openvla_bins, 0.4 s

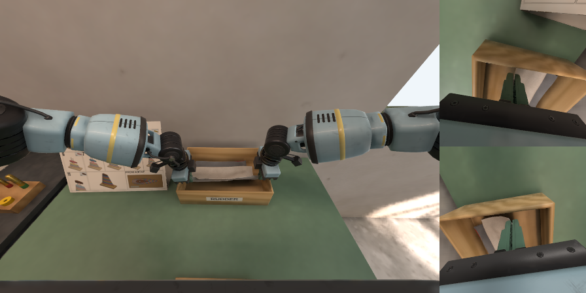R 165 116 582, -1 63 78, 3 78 -63, 2. L -120 130 592, 11 61 78, -2 -79 62, 2. Base. Head 0 43. Camera 587, 0 -73 -68

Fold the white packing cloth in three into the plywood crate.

127 107 135 111 129 127 7 127 109 134 111 128 128 12 128 128 128 128 128
